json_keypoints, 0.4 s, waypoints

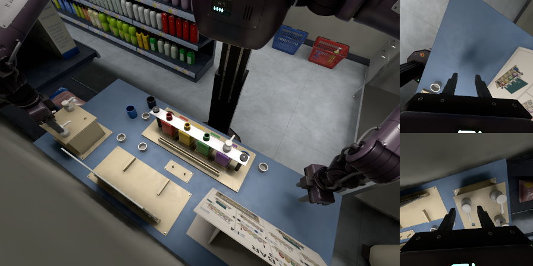R 559 -472 171, 0 0 -100, -34 -94 0, 51. L 404 417 98, 0 -1 -100, 97 26 0, 41. Base. Camera 703 129 719, -51 -18 -84, -39 92 4
{"right": {"points": [559.0, -472.1, 290.7, 570.8, -438.4, 170.8, 546.8, -505.1, 170.6]}, "left": {"points": [404.5, 417.8, 217.8, 433.8, 425.2, 97.7, 374.8, 409.2, 97.9]}, "base": [0.0, 0.0, 0.000]}

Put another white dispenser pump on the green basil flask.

{"right": {"points": [558.3, -469.5, 247.0, 569.7, -435.7, 127.1, 546.3, -502.6, 127.0]}, "left": {"points": [404.8, 417.6, 217.7, 434.0, 424.9, 97.6, 375.1, 408.9, 97.8]}, "base": [-0.1, -0.1, 0.000]}
